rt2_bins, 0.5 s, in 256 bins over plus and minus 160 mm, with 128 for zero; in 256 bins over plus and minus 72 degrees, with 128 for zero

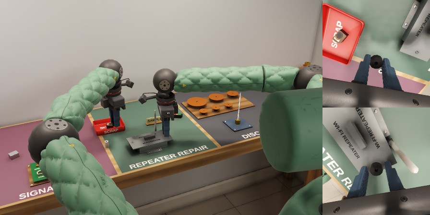R 816 -308 829, 0 0 -100, 84 -54 0, 33. L 953 -169 862, 0 0 -100, -99 15 0, 24. Camera -88 461 1560, 68 -56 -47, -64 -76 -2

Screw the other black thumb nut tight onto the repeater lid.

0 129 128 128 128 128 190 178 128 128 128 128 128 128 255
